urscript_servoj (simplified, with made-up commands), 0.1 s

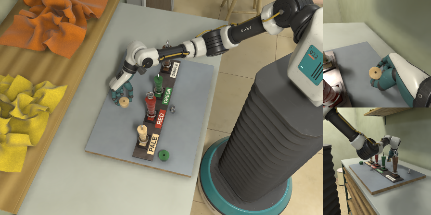R joints 20 34 79 50 -62 7, 547 -407 80, 6 37 -93, 99 -15 0, 21, tips 15 22 124, 15 71 126, 7 44 68, -10 40 60, -21 41 54. Torso joints 442. Base. Camera 754 261 1162, -26 -44 -86, -86 50 0
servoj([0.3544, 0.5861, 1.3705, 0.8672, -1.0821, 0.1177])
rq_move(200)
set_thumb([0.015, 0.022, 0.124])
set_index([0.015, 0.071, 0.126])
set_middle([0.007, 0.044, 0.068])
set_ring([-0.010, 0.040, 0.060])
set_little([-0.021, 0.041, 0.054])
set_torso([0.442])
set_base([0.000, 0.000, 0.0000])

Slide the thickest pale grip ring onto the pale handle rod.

servoj([0.3346, 0.5706, 1.5521, 0.7867, -1.1836, 0.2707])
rq_move(239)
set_thumb([0.016, 0.030, 0.123])
set_index([0.016, 0.062, 0.124])
set_middle([0.007, 0.044, 0.065])
set_ring([-0.010, 0.041, 0.057])
set_little([-0.021, 0.041, 0.052])
set_base([0.000, 0.000, 0.0001])
